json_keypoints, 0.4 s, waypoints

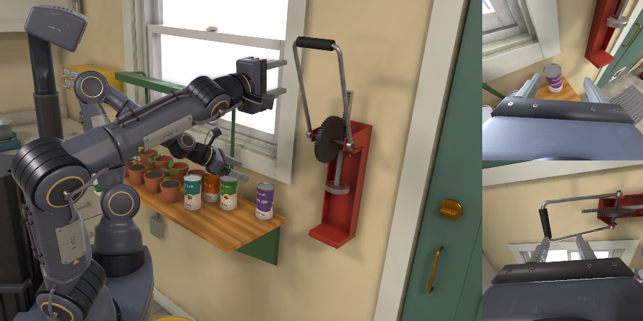R 492 26 582, 70 70 9, 6 7 -100, 54. L 425 373 205, 85 25 -46, 22 -97 -12, 86. Camera 376 -940 745, 3 93 -36, 100 -2 4
{"right": {"points": [407.2, -58.9, 570.8, 489.5, 23.1, 618.2, 494.0, 28.0, 544.9]}, "left": {"points": [322.9, 343.3, 260.3, 437.0, 321.9, 199.2, 413.7, 424.5, 211.6]}}

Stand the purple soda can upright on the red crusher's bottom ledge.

{"right": {"points": [407.9, -59.3, 570.4, 490.2, 22.8, 617.6, 494.6, 27.6, 544.3]}, "left": {"points": [358.3, 346.3, 201.1, 479.1, 354.3, 150.6, 426.5, 446.4, 150.8]}}
